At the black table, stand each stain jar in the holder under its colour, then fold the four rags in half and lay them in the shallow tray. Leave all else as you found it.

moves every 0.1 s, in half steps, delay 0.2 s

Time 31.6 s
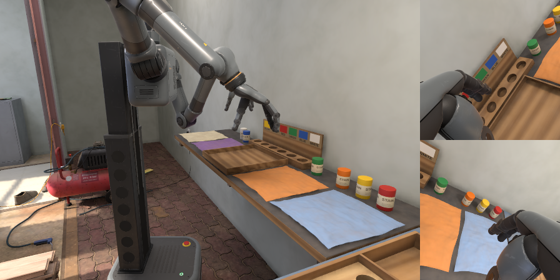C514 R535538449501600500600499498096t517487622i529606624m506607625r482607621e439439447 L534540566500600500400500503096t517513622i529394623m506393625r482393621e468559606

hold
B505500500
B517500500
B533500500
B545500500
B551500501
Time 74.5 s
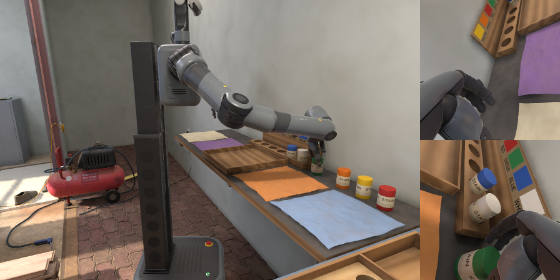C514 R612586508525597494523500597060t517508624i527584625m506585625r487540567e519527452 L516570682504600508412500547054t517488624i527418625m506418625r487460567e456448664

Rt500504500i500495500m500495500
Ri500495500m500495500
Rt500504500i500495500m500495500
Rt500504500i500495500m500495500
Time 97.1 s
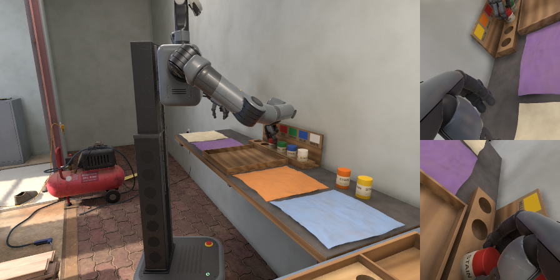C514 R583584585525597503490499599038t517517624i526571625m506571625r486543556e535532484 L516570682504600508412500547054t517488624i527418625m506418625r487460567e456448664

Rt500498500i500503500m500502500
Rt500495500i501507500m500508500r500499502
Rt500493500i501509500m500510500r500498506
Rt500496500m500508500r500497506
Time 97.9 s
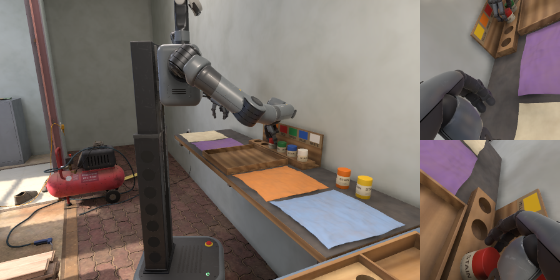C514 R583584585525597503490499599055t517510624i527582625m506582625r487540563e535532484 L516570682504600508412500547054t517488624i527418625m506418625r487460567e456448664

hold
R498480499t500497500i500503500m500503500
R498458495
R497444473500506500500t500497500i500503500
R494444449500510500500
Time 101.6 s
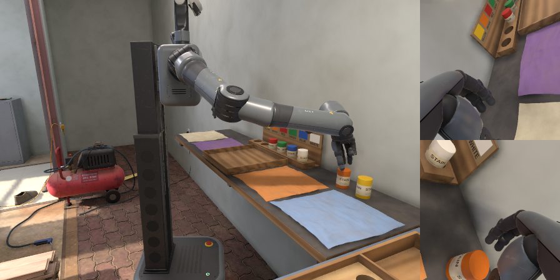C514 R622580476521597484562500579060t517508624i527585625m506585625r487540566e516521445 L516570682504600508412500547054t517488624i527418625m506418625r487460567e456448664

R500522500
R500514500
hold
hold
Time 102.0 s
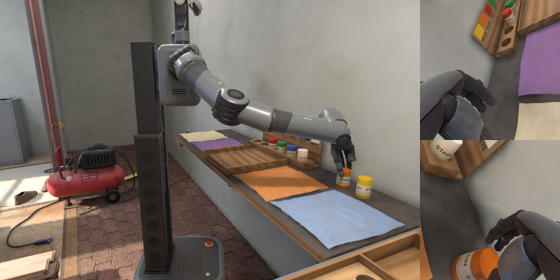C514 R623586476521596484562500579060t517508624i527585625m506585625r487540566e516523447 L516570682504600508412500547054t517488624i527418625m506418625r487460567e456448664

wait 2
Rt500503500i500498500m500497500
Rt500505500i500496500m500495500
Rt500505500m500495500
Rt500505500i500496500m500495500
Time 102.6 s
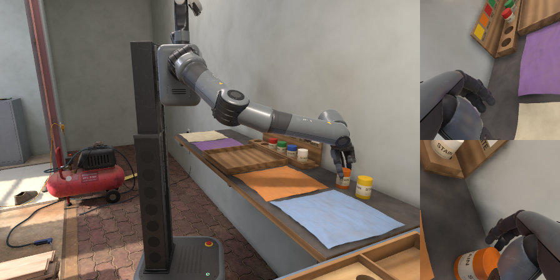C514 R623586476521596484562500579058t517509624i527584625m506584625r487540566e516524447 L516570682504600508412500547054t517488624i527418625m506418625r487460567e456448664

Rt500504500i500495500m500495500
Rt500504500m500495500
Rt500504500i500495500m500495500
Rt500504500i499495500m500495500
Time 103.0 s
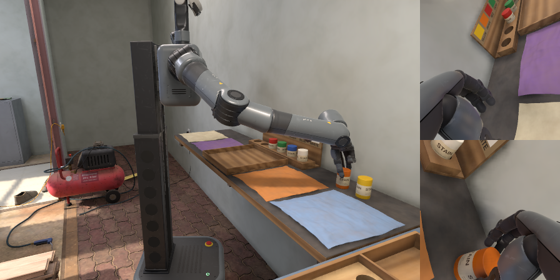C514 R623586476521596484562500579046t517515624i526579625m506577625r487540566e516524447 L516570682504600508412500547054t517488624i527418625m506418625r487460567e456448664

Rt500499500i499494500m500495500
Ri499494500m500494500
Ri499494500m500500499
Rt500501500i500498500m500499500
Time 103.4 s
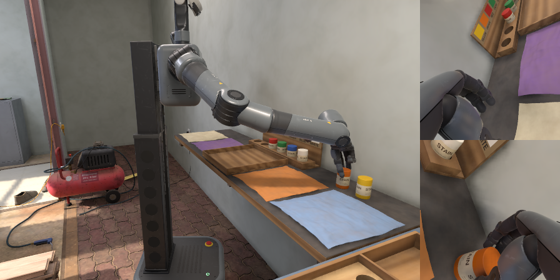C514 R623586476521596484562500579040t517516624i526573625m506572625r487540566e516524447 L516570682504600508412500547054t517488624i527418625m506418625r487460567e456448664

Rt501510499i500497499m500497499
Rt501517497i500495498m500493498r500500497
Rt501513498m500495498
Rt501513498m500494498r500500497
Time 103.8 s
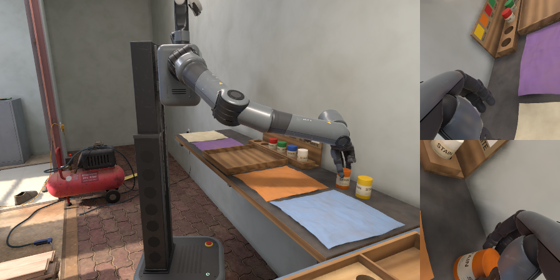C514 R623586476521596484562500579038t517516624i526571625m506571625r487540566e516524447 L516570682504600508412500547054t517488624i527418625m506418625r487460567e456448664

Ri499493499m500493498r500500497
Rr500500497
Rt500513498
Rr500500497
hold
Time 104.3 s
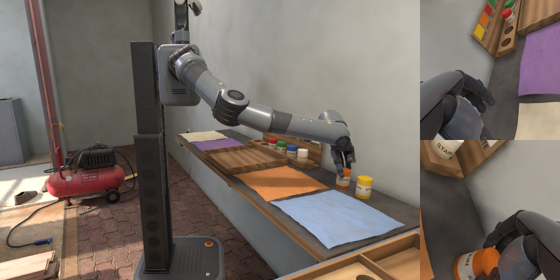C514 R623586476521596484562500579037t517517623i526571625m506571624r487540562e516524447 L516570682504600508412500547054t517488624i527418625m506418625r487460567e456448664

R498496499t501515498r500501497
R498480499i499493498
R498460499i499492498
R494436499t502516497m500492497r500501499
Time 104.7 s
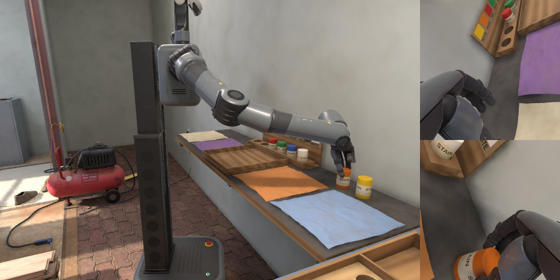C514 R622586476521596484562500579037t516517623i526571625m506571624r487541559e516524447 L516570682504600508412500547054t517488624i527418625m506418625r487460567e456448664

R487418500500498500500t502517497
R473416508499496502500t502519496i499491498m500491497r500501499
R461428522499492502500
R454454546502486501500
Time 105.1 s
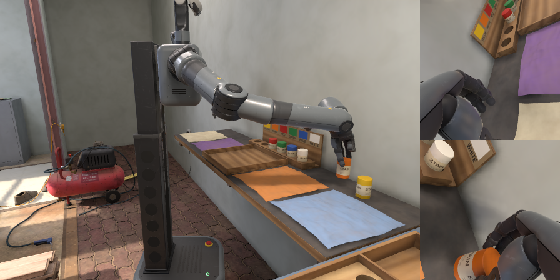C514 R621573476522596484561500579036t517517624i526570625m506570624r487542557e515518443 L516570682504600508412500547054t517488624i527418625m506418625r487460567e456448664

R456478567502480501500
R460490578502478501500
R463494580499480502500
R462496582499482502500
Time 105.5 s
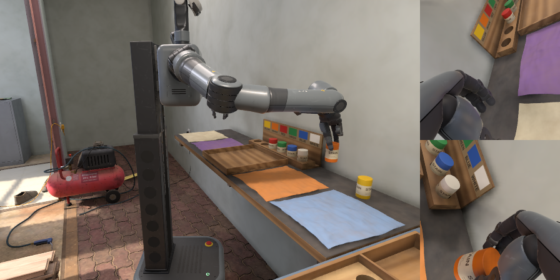C514 R612563486523596486553500585036t517518623i526571625m506570624r486542556e511513438 L516570682504600508412500547054t517488624i527418625m506418625r487460567e456448664

R462494582502484501500
R462496582502484501500
R464496583500484500500
R465498581500486500500
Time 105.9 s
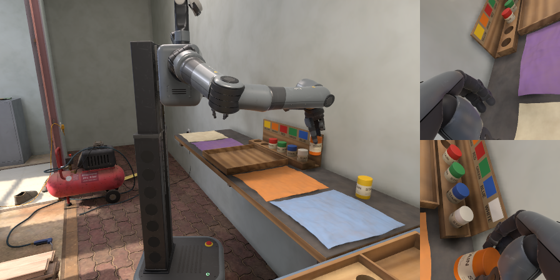C514 R604562504524596489541500591036t517518623i526571625m506570624r486542556e512514439 L516570682504600508412500547054t517488624i527418625m506418625r487460567e456448664

R465496581502486501500
R464498583502484501500
R467498582500484500500
R467500582500484500500
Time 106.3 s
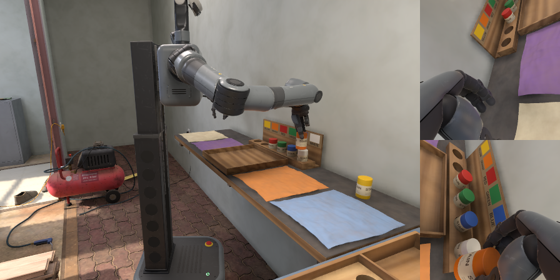C514 R595561524525597492528500596036t517518623i526571625m506570624r486542556e518516444 L516570682504600508412500547054t517488624i527418625m506418625r487460567e456448664

R468498583500484500500
R472498585500484500500
R476498585500486500500
R480500587502486501500
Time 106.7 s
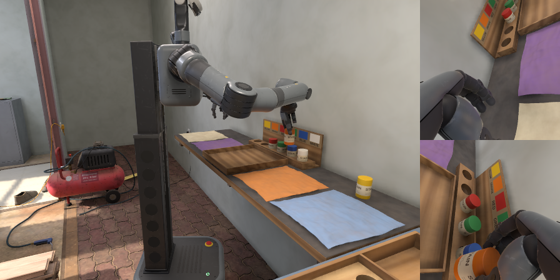C514 R589561540526597495518501598036t517518623i526571625m506570624r486542556e523519449 L516570682504600508412500547054t517488624i527418625m506418625r487460567e456448664

R482500588502486501500
R484500587500486500500
R484498587500486500500
R484500587500486500500
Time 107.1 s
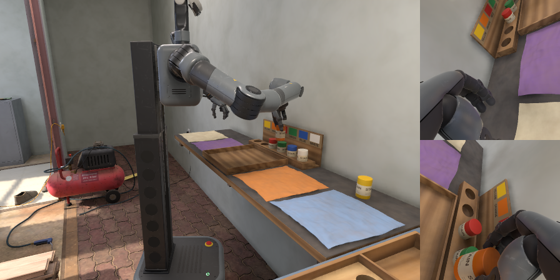C514 R584561560525597498507500600036t517518623i526571625m506570624r486542556e531522461 L516570682504600508412500547054t517488624i527418625m506418625r487460567e456448664

R485500585501486498500
R483502584501488498500
R482504586500490500500
R482510586500492500500
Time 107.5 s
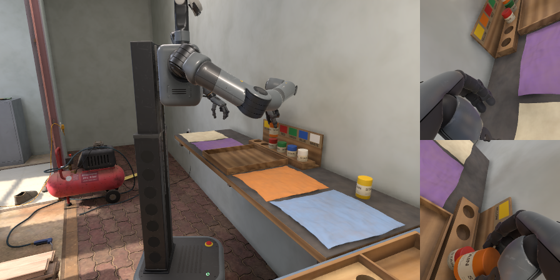C514 R581561579526597500496501600036t517518623i526571625m506570624r486542556e539523475 L516570682504600508412500547054t517488624i527418625m506418625r487460567e456448664

R484522580501494498500
R486546559
R492566535
R498560512
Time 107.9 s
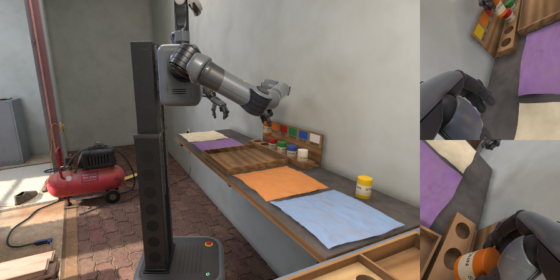C514 R577564598525597502490501600036t517518623i526571625m506570624r486542556e542523491 L516570682504600508412500547054t517488624i527418625m506418625r487460567e456448664

R499538502502500501500
R498516499
hold
hold
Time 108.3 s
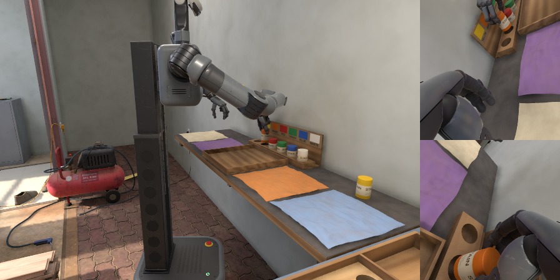C514 R576576603525597502490501599036t517518623i526571625m506570624r486542556e540528496 L516570682504600508412500547054t517488624i527418625m506418625r487460567e456448664

hold
R501502498
R501504498
R498504499
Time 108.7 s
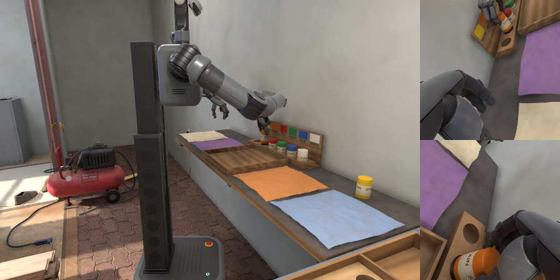C514 R576577603525597502490500599036t517518623i526571625m506570624r486542556e540528496 L516570682504600508412500547054t517488624i527418625m506418625r487460567e456448664

R497504501
hold
hold
R501500498
